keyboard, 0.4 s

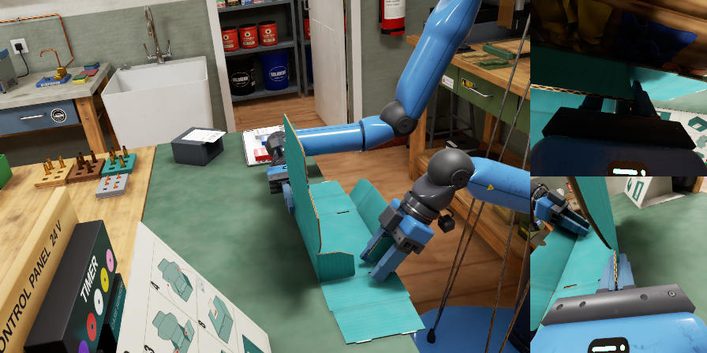R 5 554 897, 10 27 -96, -99 4 -9, 6. L 141 570 688, -61 79 -9, 15 0 -99, 46. Base. Camera 1493, -5 46 88, 99 11 0

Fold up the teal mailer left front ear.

R> x5 L> a43 f2 s6 l1 x40
